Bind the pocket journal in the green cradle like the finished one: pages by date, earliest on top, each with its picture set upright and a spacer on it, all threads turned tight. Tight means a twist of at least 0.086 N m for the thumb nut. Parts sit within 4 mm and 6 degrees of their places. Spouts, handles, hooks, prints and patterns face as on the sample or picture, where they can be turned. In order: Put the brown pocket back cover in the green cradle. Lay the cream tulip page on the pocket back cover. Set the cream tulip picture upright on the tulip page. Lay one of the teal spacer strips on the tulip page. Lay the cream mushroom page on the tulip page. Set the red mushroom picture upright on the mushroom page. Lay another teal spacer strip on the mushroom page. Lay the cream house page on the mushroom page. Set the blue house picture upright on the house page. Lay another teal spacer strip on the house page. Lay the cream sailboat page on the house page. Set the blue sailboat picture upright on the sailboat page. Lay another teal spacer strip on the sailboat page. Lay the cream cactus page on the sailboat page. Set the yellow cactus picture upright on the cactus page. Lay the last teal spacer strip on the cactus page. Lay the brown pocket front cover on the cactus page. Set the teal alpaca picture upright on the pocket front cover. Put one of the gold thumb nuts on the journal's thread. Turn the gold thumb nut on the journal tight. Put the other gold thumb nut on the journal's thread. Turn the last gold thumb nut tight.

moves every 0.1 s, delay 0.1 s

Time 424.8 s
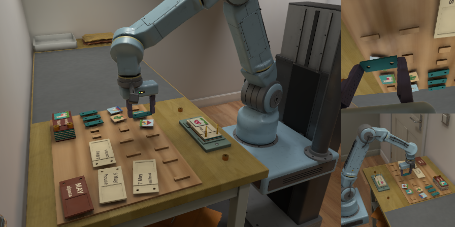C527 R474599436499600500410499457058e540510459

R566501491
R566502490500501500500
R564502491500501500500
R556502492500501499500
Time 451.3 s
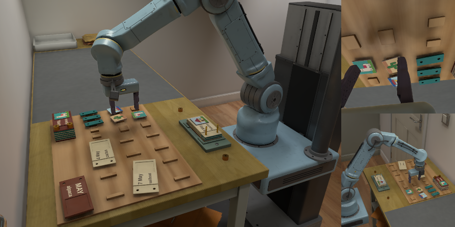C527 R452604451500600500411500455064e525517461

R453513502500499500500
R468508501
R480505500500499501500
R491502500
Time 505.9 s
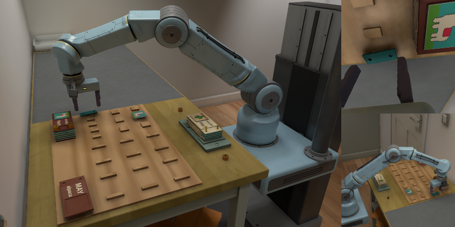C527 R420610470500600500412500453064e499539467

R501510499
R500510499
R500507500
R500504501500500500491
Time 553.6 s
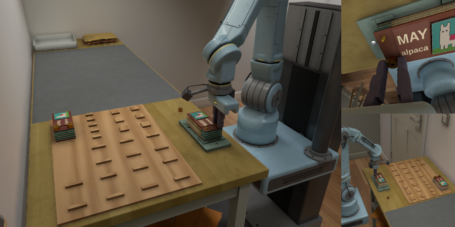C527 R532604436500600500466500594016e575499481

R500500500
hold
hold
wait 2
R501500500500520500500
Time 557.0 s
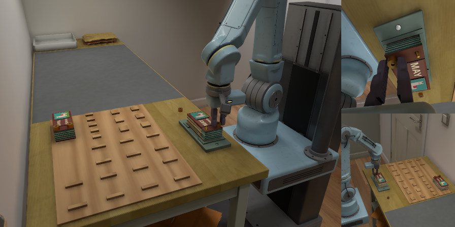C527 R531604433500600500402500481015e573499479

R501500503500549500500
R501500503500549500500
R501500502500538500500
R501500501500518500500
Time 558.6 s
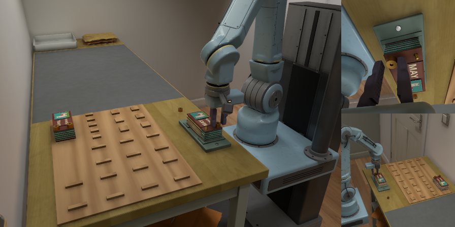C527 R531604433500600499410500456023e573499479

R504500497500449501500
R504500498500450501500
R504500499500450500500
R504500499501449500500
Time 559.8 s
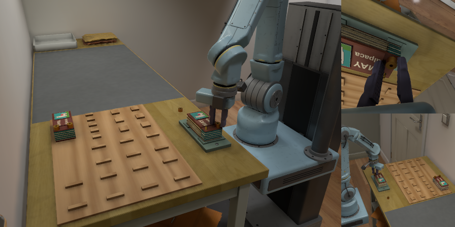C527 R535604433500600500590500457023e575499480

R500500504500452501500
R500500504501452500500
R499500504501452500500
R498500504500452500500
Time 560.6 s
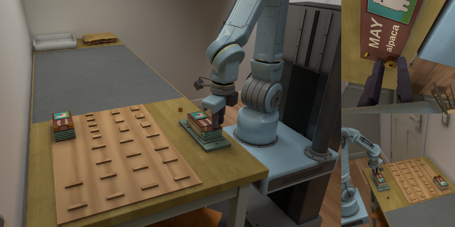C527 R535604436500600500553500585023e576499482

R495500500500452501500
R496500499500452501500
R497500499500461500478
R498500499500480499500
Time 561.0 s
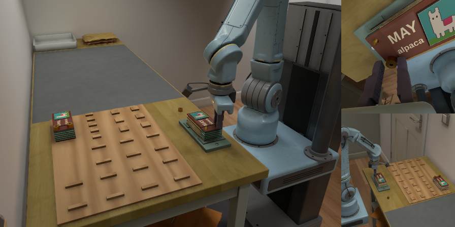C527 R533604436500600500483500599023e575499481

R500500498500494500500
hold
R500500500
hold
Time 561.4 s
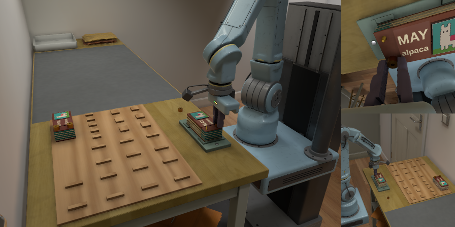C527 R533604436500600500466500594016e575499481

hold
hold
hold
R501500501500520500500
R503500501500540500500
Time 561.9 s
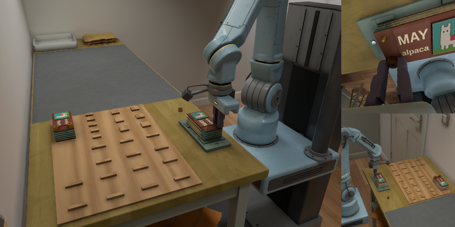C527 R533604436500600500477500597015e575499481

R503500500500547500500
R503500500500548500500
R503500499499547500500
R503500499499548500500
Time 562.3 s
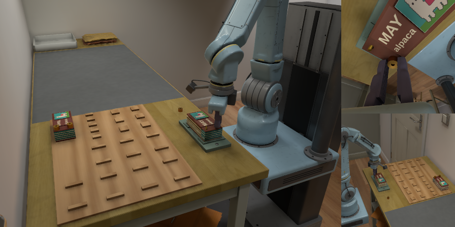C527 R534604436500600500538500593015e576499481

R502500498499548499500
R502500498500548499500
R502500497500547500500
R501500497500547500500
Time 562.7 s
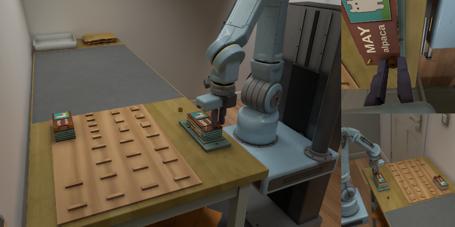C527 R535604434500600500593500537015e576499481

R500500497500548500500
R500500497500549500500
R499500497499548500500
R499500497499548500500
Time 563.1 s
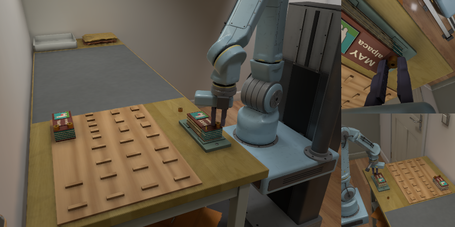C527 R535604433500600500594500467015e575499480

R498500497500548499500
R498500498500549499500
R497500498500550500500
R497500499500551500500
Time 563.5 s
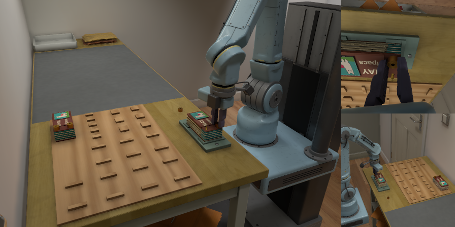C527 R534604432500600500556500417015e574499480

R497500499499550499500
R497500500499549500500
R497500500500550500500
R497500501500550499500
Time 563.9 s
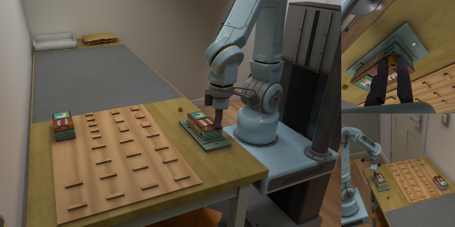C527 R533604432500600500485500401015e574499479

R497500502499550499500
R497500502499550500500
R498500503499550500500
R498500503499550500500
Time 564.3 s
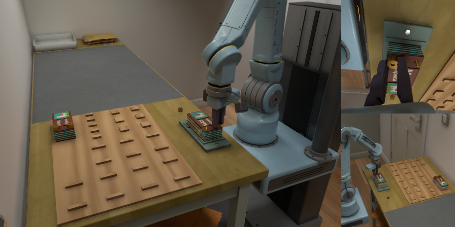C527 R531604433500600500416500446015e573499479

R499500503499550500500
R499500503500550500500
R500500503500550500500
R501500503499550500500
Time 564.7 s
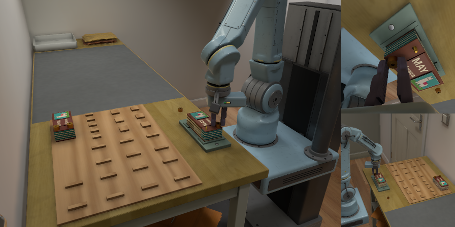C527 R531604434500600500400500508015e573499479

R501500503499550500500
R501500503500537500500
R501500502500517500500
hold
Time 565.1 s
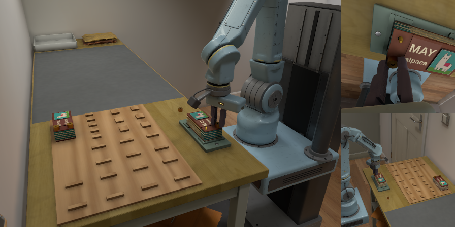C527 R532604435500600500423500564015e574499480

hold
R499500500500495500510
R498500500500487500507
R498500499500471500500
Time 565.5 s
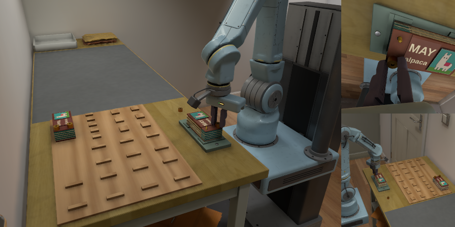C527 R531604435500600500418500557023e574499480

R498500497500457500500
R498500496500450500500
R499500496501449500500
R500500496501450501500
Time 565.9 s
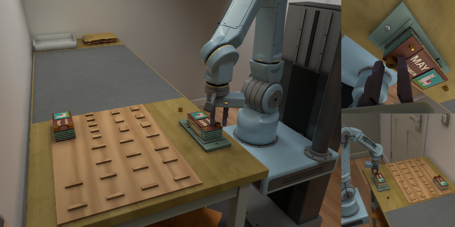C527 R531604434500600500400500491023e573499479

R501500495500450501500
R502500495500449500500
R503500496500449500500
R503500497500450500500
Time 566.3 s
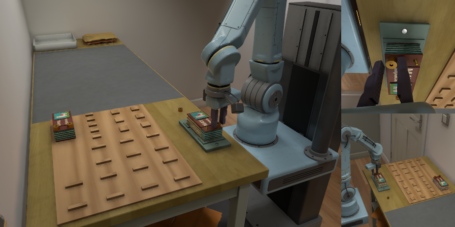C527 R531604432500600500427500432023e573499478

R504500498500450500500
R504500498501449500500
R504500500501449501500
R504500501500450501500
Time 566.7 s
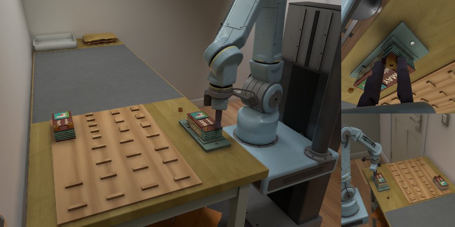C527 R533604431500600500503500400023e573499478

R505500501500450500500
R504500502500450500500
R504500503500450500500
R503500503500450501500
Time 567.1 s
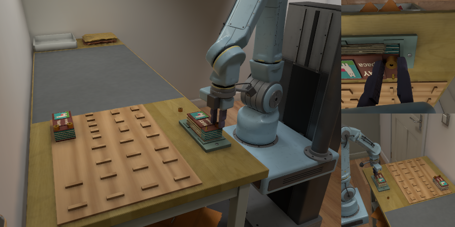C527 R535604432500600500570499429023e575499480

R502500503500451501500
R502500504501452500500
R501500504501452500500
R500500504500452501500
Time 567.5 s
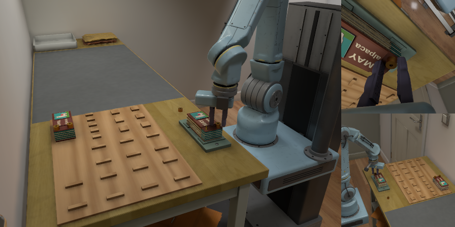C527 R536604434500600500600500494023e576499480

R499499505500452501500
R499500505500452500500
R498500504500452500500
R497500503500451500500
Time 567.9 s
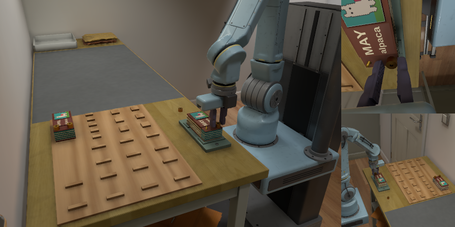C527 R535604435500600500584500554023e576499481

R497500503500451500500
R496500502500451500500
R496500501500451501500
R496500500500452501500
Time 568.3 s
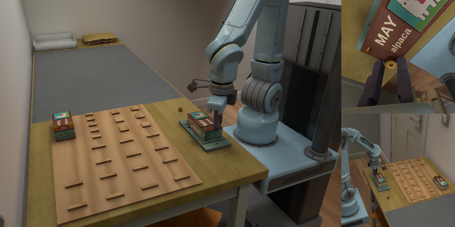C527 R533604436500600500517500599023e576499482

R496500499501452500500
R497500499501463500477
R499500498500482500500
R500500499
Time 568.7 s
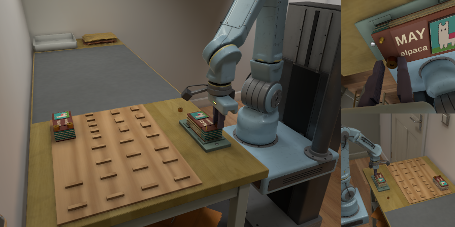C527 R532604436500600500466500594016e575499481

hold
R500500500500500500500
hold
hold
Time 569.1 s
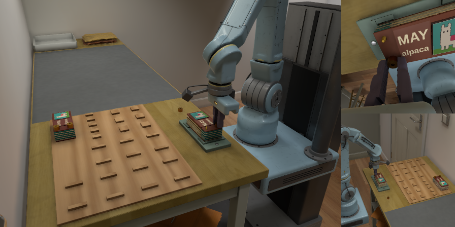C527 R532604436500600500466500594015e575499481

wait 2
R500500501500508500500
R501500501500517500500
R502500501500527500500
R502500500500535500500
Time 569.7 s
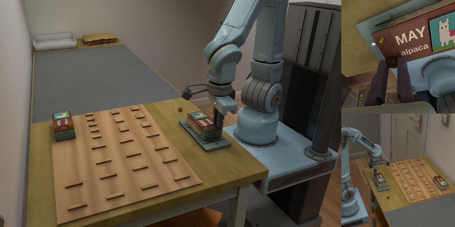C527 R533604436500600500482500598015e575499481

R503500500500542499500
R503500500499545499500
R503500499499547500500
R502500498500548500500
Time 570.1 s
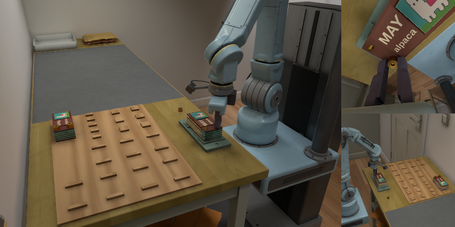C527 R534604436500600500536500593015e576499481

R502501498500547500500
R502500498500548500500
R501500498500548500500
R501500497500548500500
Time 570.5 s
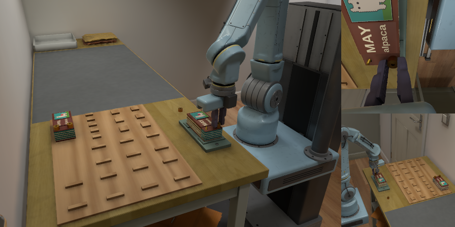C527 R535604435500600500588500547015e576499481

R500500497500548500500
R499500497500548500500
R499500497500549500500
R499500498499541500500
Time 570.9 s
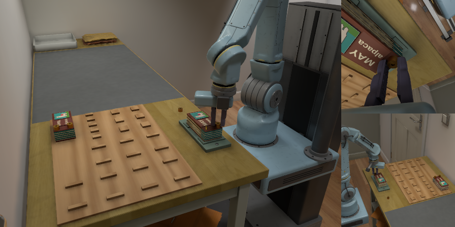C527 R535604433500600500597500478015e575499480

R499500499499528500500
R499500499500519500500
R499500499500517499500
R499500500500516499500
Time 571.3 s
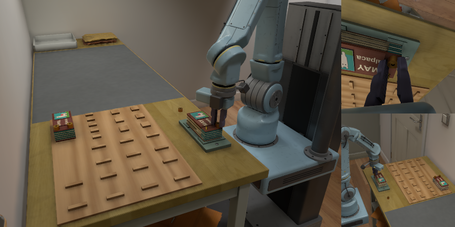C527 R535604432500600500577500436015e575499480

R499500500500516500500
R499500500500517500500
R499500499500529500500
R498500499500541500500
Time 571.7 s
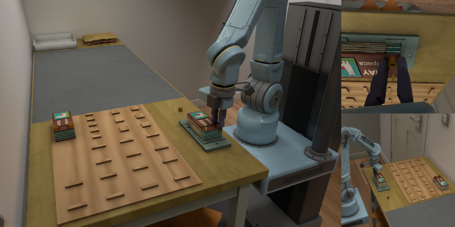C527 R534604432500600500558500419015e574499479

R498500499500538500500
R498500500500527500500
R499500500500520500500
R499500500499517499500
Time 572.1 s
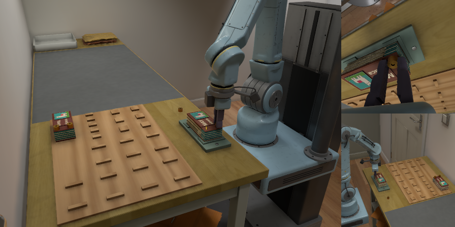C527 R533604432500600500511500401015e574499479

R500500500500498500500
hold
hold
hold
